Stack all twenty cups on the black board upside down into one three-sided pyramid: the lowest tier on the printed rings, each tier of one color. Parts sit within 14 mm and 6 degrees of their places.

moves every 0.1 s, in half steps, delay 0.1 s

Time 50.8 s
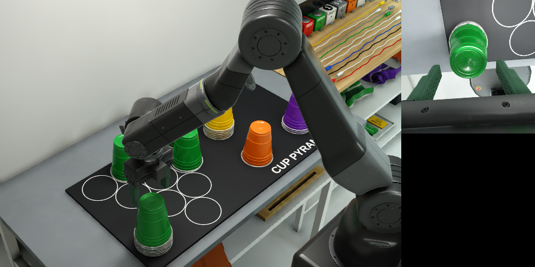C541 R472742472500600500572500570079e528614446

hold
R504530501500500500497
R504560501
R502564501
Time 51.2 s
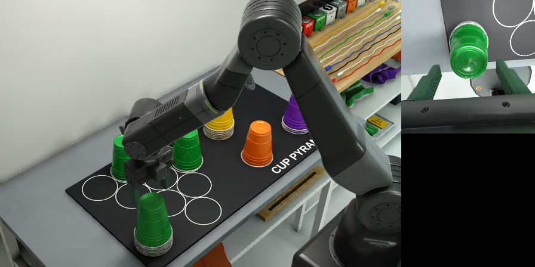C541 R472748472501600500572499570079e524617447

R502548501
R502524501500500500497
R502506501
hold
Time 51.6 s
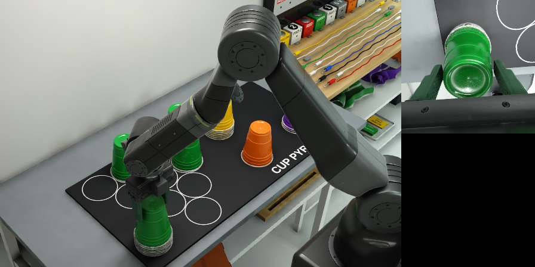C541 R472755472501600500572499570073e520621448

R504498499500500502497
hold
R502498500500500500497
hold
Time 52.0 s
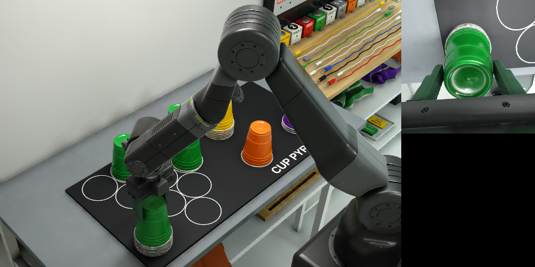C541 R472755472500600500572499570070e520621447

R502496500498500500497
R504480499
R504458501
R504434501500500500497
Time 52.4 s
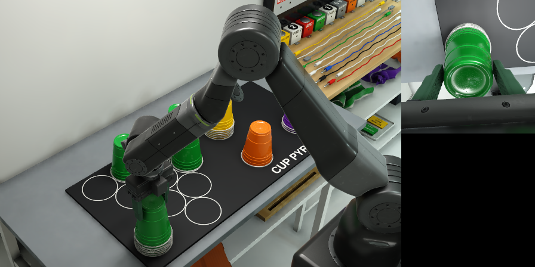C541 R472752472500600500572500570070e523619447

R502416500500500500497
R502404500500500500497
R500400502500500500497
R491406513500500500497
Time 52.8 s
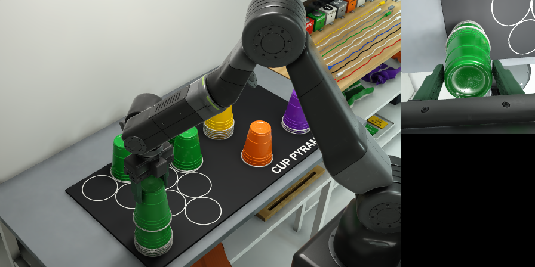C541 R472734472500600500572500570068e534610445

R476420528500500500497
R457450552500500500497
R443480569500500500497
R436504577
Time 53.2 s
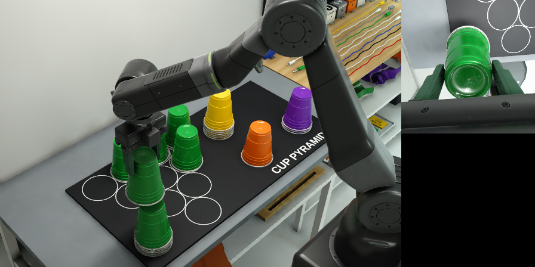C541 R465720480500600500572500570067e533611449

R436514577500500500497
R436522575
R437526573502500501497
R439534572
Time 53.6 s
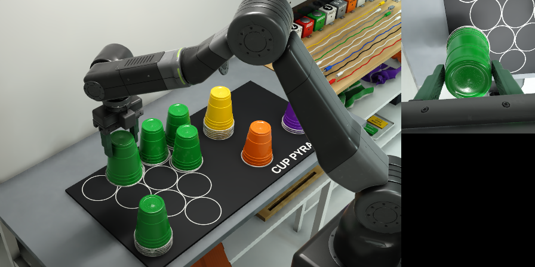C541 R450724497501600499572500570066e521623459

R443540569
R446552565
R450562559500500502497
R461574551
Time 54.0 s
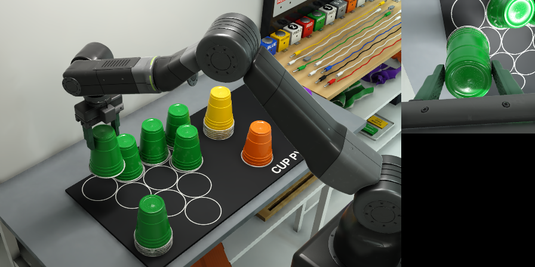C541 R438734511501600500572500570066e509641468

R468582539
R477586526
R486582518
R496564509
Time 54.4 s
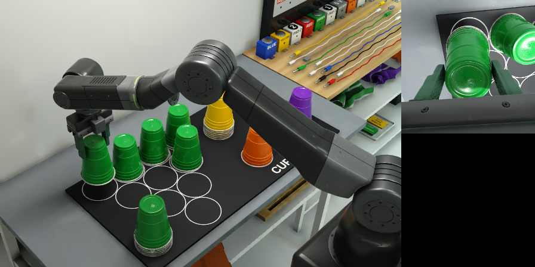C541 R431752519501600500572500570066e501658473

R501544504
R502522500
R502506500
hold
